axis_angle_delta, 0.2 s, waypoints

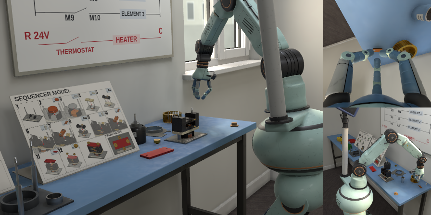R 482 -221 115, 8 8 -99, 72 68 12, 16, tips 0 -17 144, 13 7 143, -13 8 143. Base. Camera -562 1434 445, 60 -77 -19, -79 -61 -4

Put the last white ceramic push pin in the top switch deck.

position: 6.2 -0.8 -2.4; rotation: 0.03 -0.08 -1.00 25.7; gripper: 2.5; thumb: 0.0 -0.3 0.2; index: 0.5 0.3 0.4; middle: -0.4 0.3 0.4
base: 0.0 0.0 0.0
